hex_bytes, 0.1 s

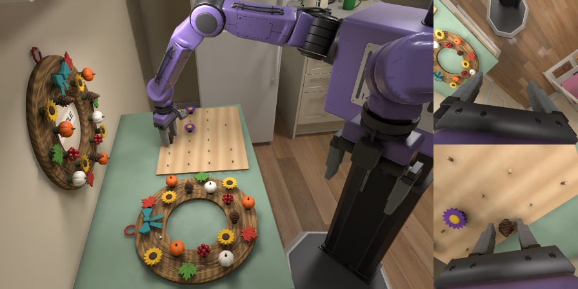R -216 699 892, 0 100 0, -42 0 -91, 46. L 224 376 328, 0 100 0, 67 0 -74, 94. Base. Camera 738, -3 64 77, 100 5 0

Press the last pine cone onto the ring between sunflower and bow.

800800800800800800824800800800800800800000800800800
